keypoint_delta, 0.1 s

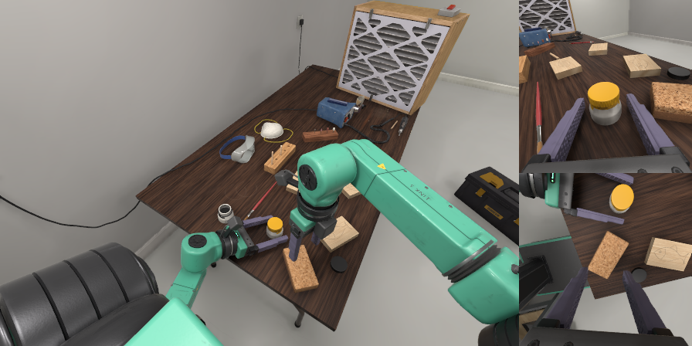R 98 482 267, 0 100 0, 82 0 57, 54. L 45 588 381, 83 31 47, 49 0 -87, 65. Camera 605, 0 70 72, 100 0 0

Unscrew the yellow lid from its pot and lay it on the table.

R500500500500500500500500501 L500500500482500531517500469
